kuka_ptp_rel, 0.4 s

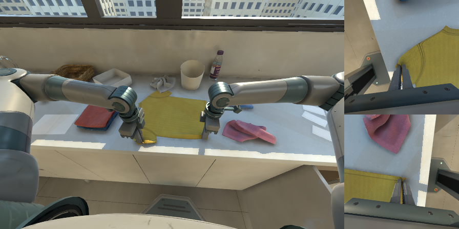R joints 93 35 -99 128 87 -82 7, 460 -122 15, 0 0 -100, -100 8 0, 6. L joints 91 47 -98 140 84 -85 -2, 405 195 15, 0 0 -100, 100 -8 0, 6. Torso joints 663. Base. Head 6 47. Camera 133 8 517, 67 7 -74, 10 -99 0

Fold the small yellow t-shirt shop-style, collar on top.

R: PTP_REL {A1 -0.01, A2 0.04, A3 0.04, A4 -0.54, A5 0.11, A6 -0.01, A7 -0.56}
R: GRIP(1.1)
L: PTP_REL {A1 -0.01, A2 -0.05, A3 0.10, A4 -0.75, A5 0.37, A6 0.08, A7 -0.72}
L: GRIP(0.7)
